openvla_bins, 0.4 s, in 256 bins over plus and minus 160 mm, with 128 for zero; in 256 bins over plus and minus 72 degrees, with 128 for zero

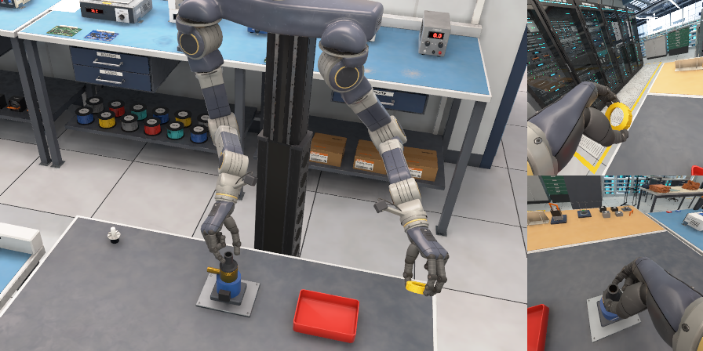R -89 204 1424, 33 93 17, -75 36 -55, 18, tips 15 24 124, 15 70 125, 6 43 74, -10 40 66, -21 39 60. L 367 261 1299, -17 99 4, -50 -12 86, 50, tips 16 -13 124, 24 -78 125, 6 -77 125, -10 -43 56, -22 -42 51. Base. Camera 1167, 4 -80 -60

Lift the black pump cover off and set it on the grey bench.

127 129 128 128 129 128 20 128 131 128 128 124 128 128 128 128 128 128 128 128 128 128 128 128 128 128 128 128 94 128 128 128 128 128 128 128 128 128 128 128 128 128 128 128 128 128 128
